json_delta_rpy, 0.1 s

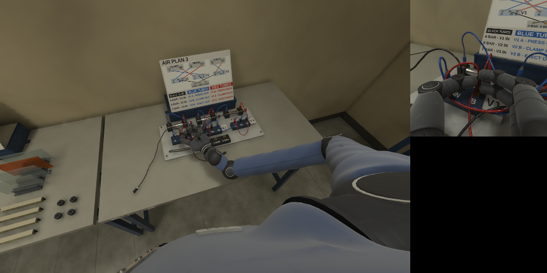R 741 -97 65, 92 34 -18, 35 -94 2, 3, tips 0 -14 160, 15 9 161, -15 13 162. Base. Head -16 53. Camera 126 -28 830, 57 -17 -80, -28 -96 0

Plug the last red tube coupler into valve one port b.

{"arm": {"position": {"x": -0.4, "y": 0.1, "z": -2.2}, "grip": 0.00}}
